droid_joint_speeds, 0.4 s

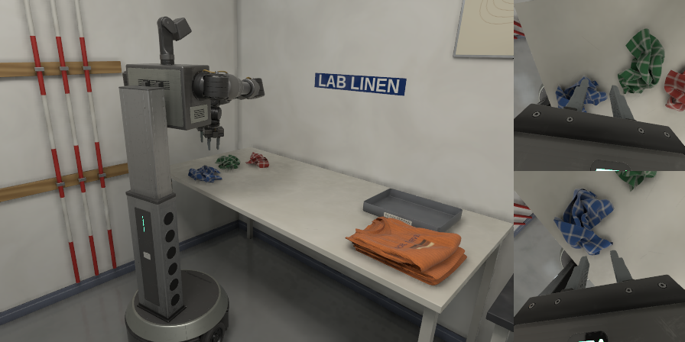R joints 85 -2 -107 107 -70 -17 -35, 398 32 201, 9 12 -99, 79 -61 0, 40. L joints 92 17 -118 100 -71 -11 45, 519 187 202, 13 16 -98, 79 -61 0, 40. Torso joints 903. Base. Camera -1162 -1223 736, 81 50 -32, 53 -85 1

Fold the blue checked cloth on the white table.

[0.00, 0.01, 0.00, 0.00, 0.00, 0.00, 0.00, 0.64, 0.00, -0.01, 0.00, -0.01, 0.00, 0.00, -0.01, 0.63, 0.000, 0.000, 0.000, 0.237]
